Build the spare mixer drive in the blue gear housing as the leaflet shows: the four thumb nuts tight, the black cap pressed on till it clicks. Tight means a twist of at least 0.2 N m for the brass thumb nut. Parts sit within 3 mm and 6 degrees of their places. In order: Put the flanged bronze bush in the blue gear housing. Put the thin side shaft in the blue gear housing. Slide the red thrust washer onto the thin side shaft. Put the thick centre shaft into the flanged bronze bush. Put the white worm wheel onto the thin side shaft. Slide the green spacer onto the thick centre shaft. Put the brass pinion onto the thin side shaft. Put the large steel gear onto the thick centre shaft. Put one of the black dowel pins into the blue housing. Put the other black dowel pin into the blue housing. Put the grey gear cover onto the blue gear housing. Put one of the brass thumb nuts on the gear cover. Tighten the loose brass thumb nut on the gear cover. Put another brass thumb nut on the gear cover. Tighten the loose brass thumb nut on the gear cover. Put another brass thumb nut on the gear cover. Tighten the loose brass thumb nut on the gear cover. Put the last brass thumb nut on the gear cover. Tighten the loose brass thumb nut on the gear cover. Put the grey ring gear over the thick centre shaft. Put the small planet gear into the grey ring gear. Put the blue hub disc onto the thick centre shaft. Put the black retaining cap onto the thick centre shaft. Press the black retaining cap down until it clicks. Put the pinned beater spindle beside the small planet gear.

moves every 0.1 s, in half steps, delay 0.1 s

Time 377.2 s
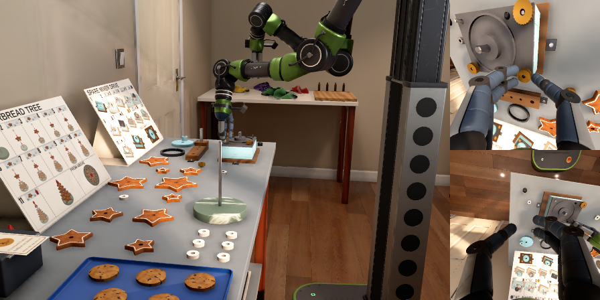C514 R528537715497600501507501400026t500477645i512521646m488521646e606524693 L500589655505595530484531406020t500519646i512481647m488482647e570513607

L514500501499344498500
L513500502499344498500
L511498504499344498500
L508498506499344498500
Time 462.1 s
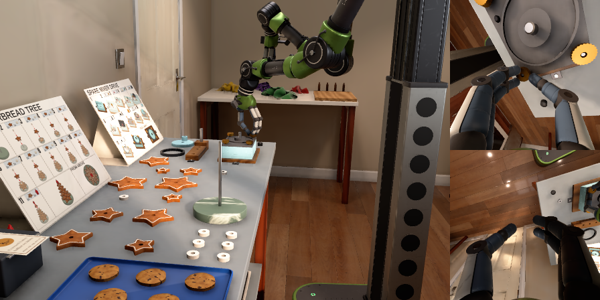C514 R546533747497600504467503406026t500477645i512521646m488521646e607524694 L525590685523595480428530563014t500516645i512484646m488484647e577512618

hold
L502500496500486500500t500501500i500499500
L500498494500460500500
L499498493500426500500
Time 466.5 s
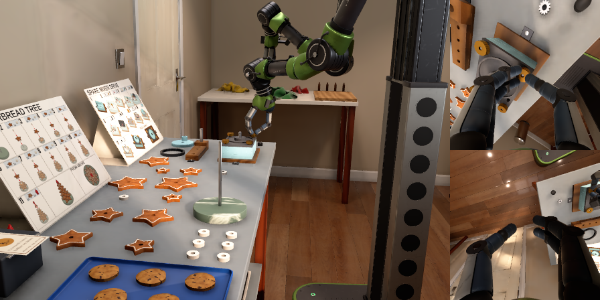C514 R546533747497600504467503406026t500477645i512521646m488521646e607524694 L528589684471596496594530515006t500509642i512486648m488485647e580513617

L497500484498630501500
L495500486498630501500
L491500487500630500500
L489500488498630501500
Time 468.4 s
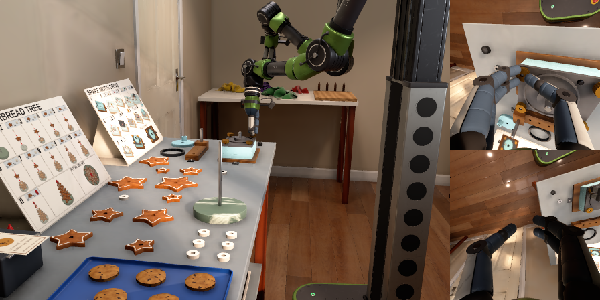C514 R546533747497600504467503406026t500477645i512521646m488521646e607524694 L526589681506596529482529406006t500508642i512485648m488484648e579513616

Lt500517505i500494499m500494499
Lt500515504
Lt500507501i500498500
Lt500506501m500499500
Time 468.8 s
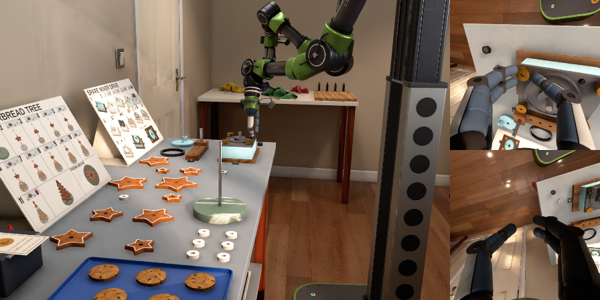C514 R546533747497600504467503406026t500477645i512521646m488521646e607524694 L525589681506595529481530406023t500520645i512479646m488479646e579513616

L502500499497514500500
L500496500491540502500
L498488504484564506500t500505502
L500480506478578511500
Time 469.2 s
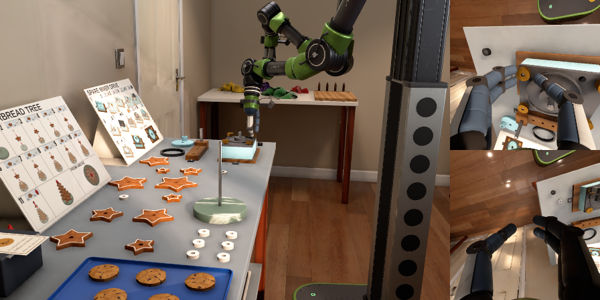C514 R546533747497600504467503406026t500477645i512521646m488521646e607524694 L525589681508596527474528408027t500522645i512479646m488479646e579513616

L501472507475584517500t500500501
L504468507472584522500t500497499
L505470506476584524500
L505476503483584523500
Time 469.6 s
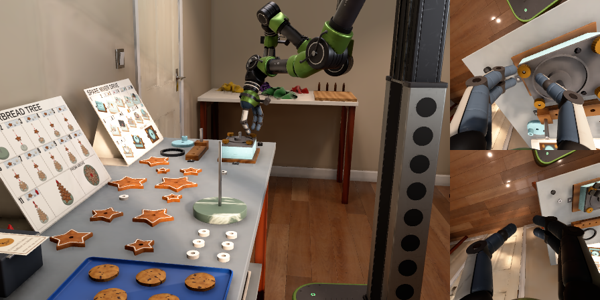C514 R546533747497600504467503406026t500477645i512521646m488521646e607524694 L525586682509599510434514426029t500525646i512479646m488479646e580512619

L504482502489570518500t500499500
L503490500494546511500
hold
hold
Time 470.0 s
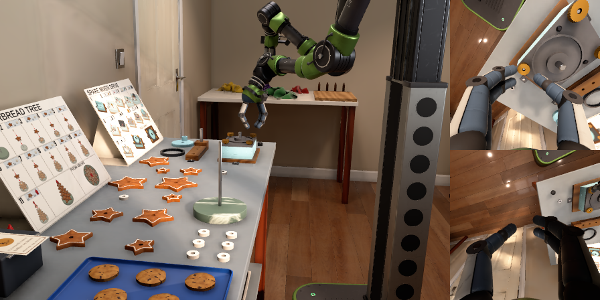C514 R546533747497600504467503406026t500477645i512521646m488521646e607524694 L525583683501600500410500457027t500523646i512479646m488479646e585515617

hold
hold
hold
hold
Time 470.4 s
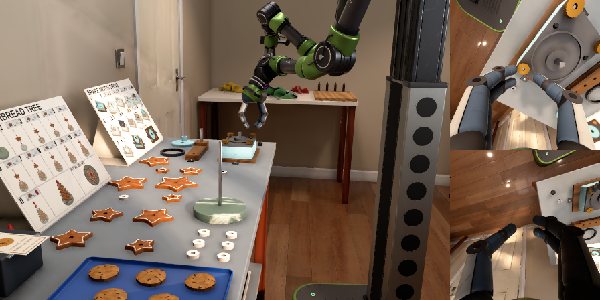C514 R546533747497600504467503406026t500477645i512521646m488521646e607524694 L525583683500600499408500460027t500522646i512479646m488479646e586515617

hold
L503500497
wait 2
L503486495500498500500
L502474487500496500500
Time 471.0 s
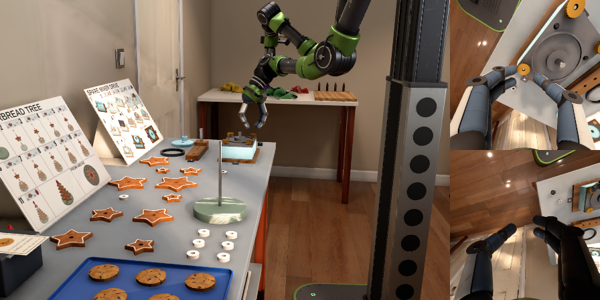C514 R546533747497600504467503406026t500477645i512521646m488521646e607524694 L526583683500600499408500460027t500522646i512479646m488479646e586515617

L502458469500492500500
L501450449500488500500
L501446419500482500500
L500446394500478500500
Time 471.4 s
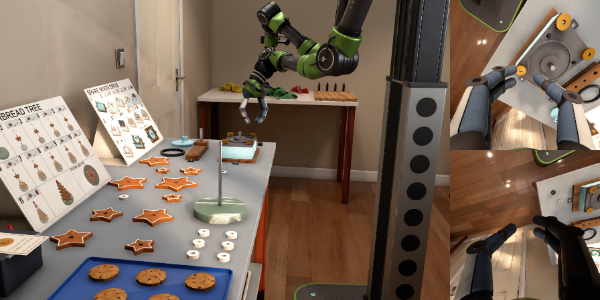C514 R546533747497600504467503406026t500477645i512521646m488521646e607524694 L525576678500600500410500456027t500522646i512479646m488479646e587516613

L501450374500472500500
L501454361500466500500
L500462354500462500500
L500468348500460500500
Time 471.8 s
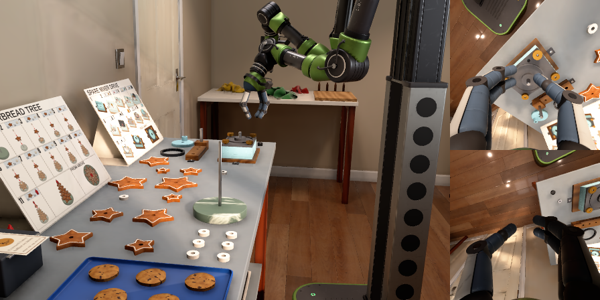C514 R546533747497600504467503406026t500477645i512521646m488521646e607524694 L525568658500600500418500442027t500522646i512479646m488479646e592521602

L500474348499458498500
L500476348499456498500
L500480348497454500500
L502482347497454500500
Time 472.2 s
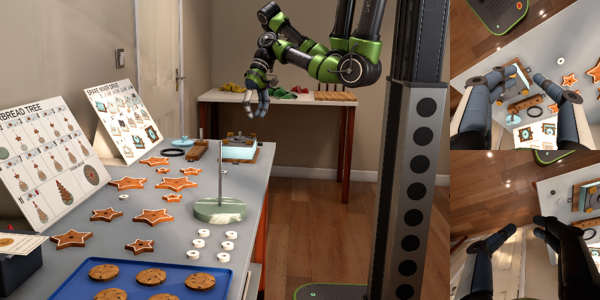C514 R546533747497600504467503406026t500477645i512521646m488521646e607524694 L525564634500600501434501425027t500522646i512479646m488479646e598523590

L502486347497454500500
L500490346498454501500
L499492347498454501500
L499494347498456501500
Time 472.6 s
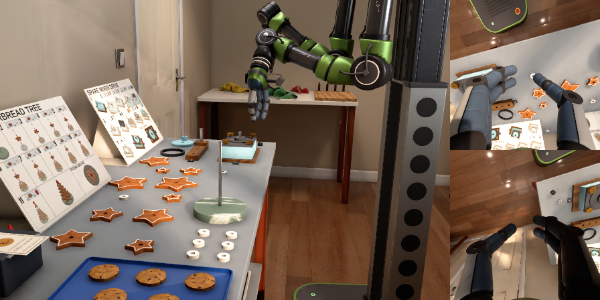C514 R546533747497600504467503406026t500477645i512521646m488521646e607524694 L525562609500600501455501411027t500522646i512479646m488479646e605524583

L499498347497458500500
L500500346497460500500
L500504351497464500500
L500508357498468501500
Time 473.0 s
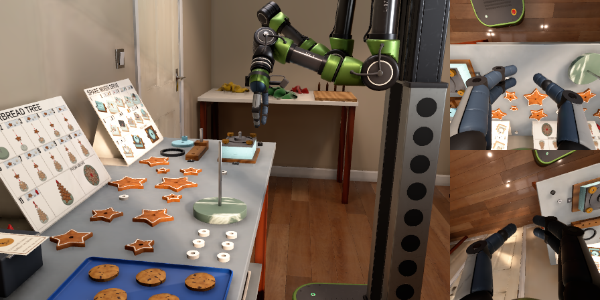C514 R546533747497600504467503406026t500477645i512521646m488521646e607524694 L524561585500600501477501403027t500522646i512479646m488479646e610524581

L500514372498474501500
L502518392497480500500
L502522421497486500500
L501522446
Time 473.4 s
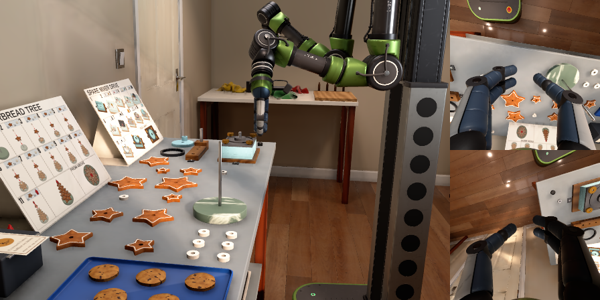C514 R546533747497600504467503406026t500477645i512521646m488521646e607524694 L524563565500600501491501400027t500522646i512479646m488479646e611524582

L501516470
hold
L502504496
hold
